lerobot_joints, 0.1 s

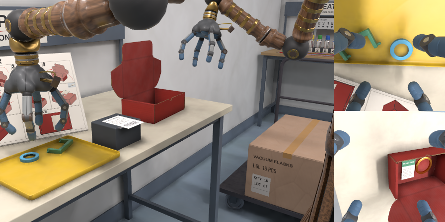R joints 65 27 -71 120 52 -116 -11, 548 -203 1060, 0 34 -94, 71 66 24, 159, tips 0 -89 179, 89 0 179, 0 89 179, -89 0 179. L joints 65 60 -87 74 60 -85 -35, 695 538 946, -1 -1 -100, -71 70 0, 103, tips 0 61 179, 62 0 179, 0 -62 179, -62 0 179. Torso joints 533. Base. Camera -103 1083 1264, 52 -80 -29, -84 -54 0
{"right_j1.pos": 65.4, "right_j2.pos": 27.1, "right_j3.pos": -70.9, "right_j4.pos": 120.1, "right_j5.pos": 52.2, "right_j6.pos": -115.6, "right_j7.pos": -11.5, "right_grip.pos": 81, "right_thumb_x.pos": 0.0, "right_thumb_y.pos": -89.2, "right_thumb_z.pos": 179.2, "right_index_x.pos": 89.0, "right_index_y.pos": 0.0, "right_index_z.pos": 179.3, "right_middle_x.pos": 0.1, "right_middle_y.pos": 89.2, "right_middle_z.pos": 179.4, "right_ring_x.pos": -88.9, "right_ring_y.pos": 0.2, "right_ring_z.pos": 179.4, "left_j1.pos": 64.8, "left_j2.pos": 59.8, "left_j3.pos": -86.6, "left_j4.pos": 74.5, "left_j5.pos": 60.2, "left_j6.pos": -85.2, "left_j7.pos": -34.6, "left_grip.pos": 53, "left_thumb_x.pos": 0.0, "left_thumb_y.pos": 61.3, "left_thumb_z.pos": 178.5, "left_index_x.pos": 62.1, "left_index_y.pos": 0.0, "left_index_z.pos": 179.2, "left_middle_x.pos": 0.2, "left_middle_y.pos": -61.8, "left_middle_z.pos": 178.8, "left_ring_x.pos": -61.8, "left_ring_y.pos": 0.1, "left_ring_z.pos": 178.5, "t1.pos": 532.6, "forward.pos": 0.0, "left.pos": 0.0, "turn_left.pos": 0.0}

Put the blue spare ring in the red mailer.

{"right_j1.pos": 65.3, "right_j2.pos": 27.1, "right_j3.pos": -70.8, "right_j4.pos": 120.2, "right_j5.pos": 52.3, "right_j6.pos": -115.6, "right_j7.pos": -11.4, "right_grip.pos": 81, "right_thumb_x.pos": 0.0, "right_thumb_y.pos": -89.3, "right_thumb_z.pos": 179.2, "right_index_x.pos": 89.4, "right_index_y.pos": 0.0, "right_index_z.pos": 179.2, "right_middle_x.pos": 0.1, "right_middle_y.pos": 89.6, "right_middle_z.pos": 179.4, "right_ring_x.pos": -89.3, "right_ring_y.pos": 0.2, "right_ring_z.pos": 179.3, "left_j1.pos": 64.8, "left_j2.pos": 60.5, "left_j3.pos": -86.0, "left_j4.pos": 71.1, "left_j5.pos": 60.6, "left_j6.pos": -84.0, "left_j7.pos": -37.8, "left_grip.pos": 53, "left_thumb_x.pos": 0.0, "left_thumb_y.pos": 61.5, "left_thumb_z.pos": 178.5, "left_index_x.pos": 62.0, "left_index_y.pos": 0.0, "left_index_z.pos": 179.3, "left_middle_x.pos": 0.2, "left_middle_y.pos": -62.2, "left_middle_z.pos": 178.7, "left_ring_x.pos": -61.4, "left_ring_y.pos": 0.1, "left_ring_z.pos": 178.5, "t1.pos": 531.5, "forward.pos": 0.0, "left.pos": 0.0, "turn_left.pos": 0.0}
